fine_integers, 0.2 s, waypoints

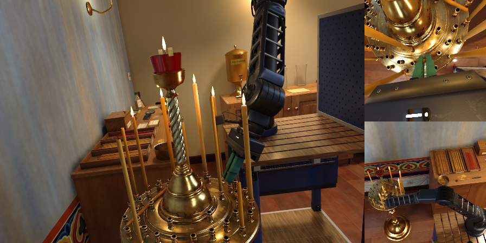R 427 651 143, 49 10 -86, 21 -98 0, 7. Camera 508 1255 478, 3 -96 -27, -99 0 -14
42652,65066,14253,-29692,-3148,-8014,675

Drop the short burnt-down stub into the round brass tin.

42653,65068,16365,-29691,-3148,-8008,46
